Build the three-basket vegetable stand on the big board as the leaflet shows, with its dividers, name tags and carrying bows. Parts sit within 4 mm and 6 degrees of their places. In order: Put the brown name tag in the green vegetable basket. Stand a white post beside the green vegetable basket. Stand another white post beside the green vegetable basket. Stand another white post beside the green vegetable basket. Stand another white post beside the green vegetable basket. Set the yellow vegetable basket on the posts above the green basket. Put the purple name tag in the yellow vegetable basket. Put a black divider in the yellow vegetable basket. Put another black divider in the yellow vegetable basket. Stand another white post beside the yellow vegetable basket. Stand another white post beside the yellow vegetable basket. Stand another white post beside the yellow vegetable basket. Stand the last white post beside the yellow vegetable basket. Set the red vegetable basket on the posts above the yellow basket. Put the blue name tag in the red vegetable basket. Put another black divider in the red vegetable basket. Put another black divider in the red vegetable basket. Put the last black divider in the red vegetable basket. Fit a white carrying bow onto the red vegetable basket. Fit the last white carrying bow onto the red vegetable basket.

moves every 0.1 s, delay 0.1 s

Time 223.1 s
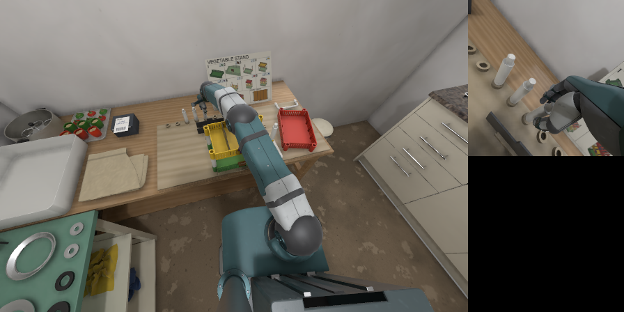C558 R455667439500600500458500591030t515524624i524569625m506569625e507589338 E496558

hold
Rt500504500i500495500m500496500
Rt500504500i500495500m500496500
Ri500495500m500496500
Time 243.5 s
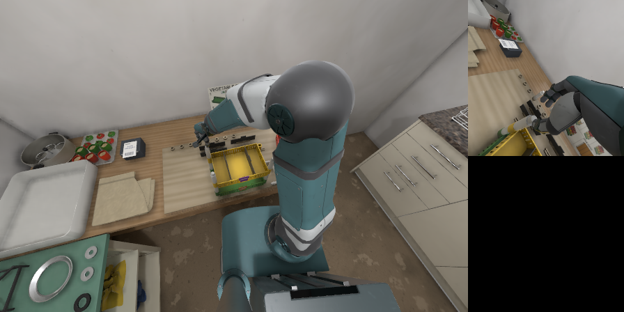C558 R466645364501600499442501581038t515520624i524573626m507573625e523533290 E496558

R481516543
R481523542500502500500
R482527540501502501500
R482529539
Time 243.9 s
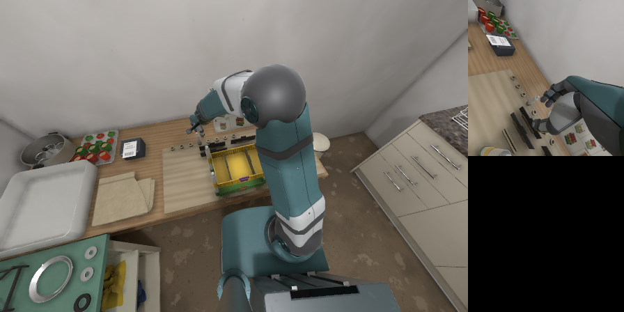C558 R458651381502600497444503583038t515520624i524573626m507573625e515542304 E496558

R483531537502501501500
R484533536
R484534536502501501500
R485535534
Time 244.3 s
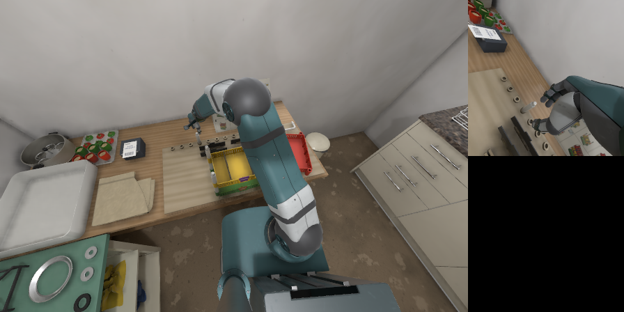C558 R450664397501600498445502584038t515520624i524573626m507573625e506556318 E496558

R486537531501501501500
R488538527501501501500
R492533519
R496526511
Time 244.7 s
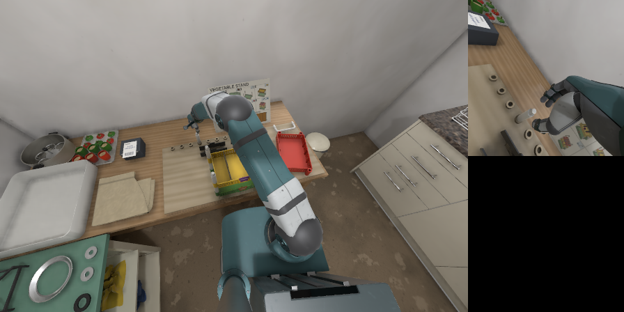C558 R443681412501600499446502584038t515520624i524573626m507573625e500578330 E496558

R498514504
R500505501501500501500
R500500500
hold
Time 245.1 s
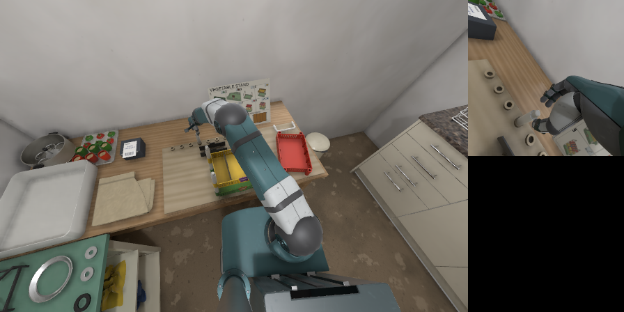C558 R442686414500600500446501584038t515520624i524573626m507573625e499582331 E496558

hold
hold
R500507500t500503500i500498500m500499500
R500516501t500508499i500496499m500497499
R500521501t500503500i500498500m500499500
